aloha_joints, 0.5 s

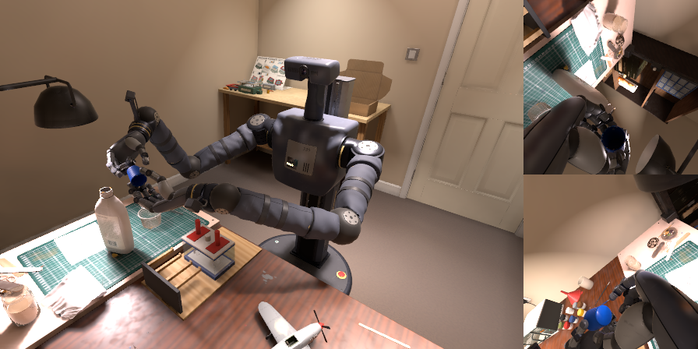R joints 61 27 -10 91 59 -80 84, 669 -185 262, 27 93 -25, 90 -33 -29, 34, tips 15 13 125, 15 80 125, 6 44 74, -10 40 66, -22 39 60. L joints 77 13 -62 71 101 -27 129, 681 -138 248, 15 -86 49, -49 37 79, 31, tips 15 -23 125, 21 -69 125, 4 -69 125, -12 -64 121, -27 -66 109. Torso joints 460. Base. Camera 995 459 593, -72 -52 -47, -60 80 4
[1.344, 0.231, -1.089, 1.246, 1.760, -0.473, 2.245, 0.32, 0.015, -0.023, 0.125, 0.021, -0.069, 0.125, 0.004, -0.069, 0.125, -0.012, -0.064, 0.121, -0.027, -0.066, 0.109, 1.058, 0.478, -0.166, 1.594, 1.038, -1.389, 1.471, 0.35, 0.015, 0.013, 0.125, 0.015, 0.080, 0.125, 0.006, 0.044, 0.074, -0.010, 0.040, 0.066, -0.022, 0.039, 0.060, 0.460, 0.000, 0.000, 0.000]

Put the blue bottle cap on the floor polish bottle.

[1.345, 0.231, -1.089, 1.245, 1.761, -0.474, 2.244, 0.16, 0.015, -0.033, 0.123, 0.021, -0.063, 0.125, 0.004, -0.066, 0.125, -0.012, -0.064, 0.121, -0.027, -0.066, 0.109, 1.060, 0.453, -0.186, 1.588, 1.018, -1.372, 1.478, 0.35, 0.015, 0.013, 0.125, 0.015, 0.080, 0.125, 0.006, 0.044, 0.074, -0.010, 0.040, 0.066, -0.021, 0.039, 0.059, 0.460, 0.000, 0.000, 0.000]
